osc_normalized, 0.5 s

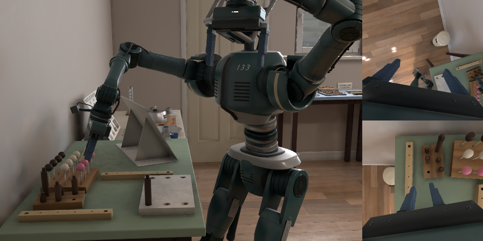R 586 -192 187, 33 -13 -94, -36 -93 0, 34. L 451 352 508, 20 8 -98, 42 -91 1, 110. Base. Camera 1102 1010 567, -59 -78 -21, -80 60 -2

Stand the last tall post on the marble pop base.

[0.441, -0.563, -0.059, -0.085, -0.180, -0.256, 0.39, 0.000, 0.000, 0.000, 0.000, 0.000, 0.000, -1.00, 0.000, 0.000, 0.000]
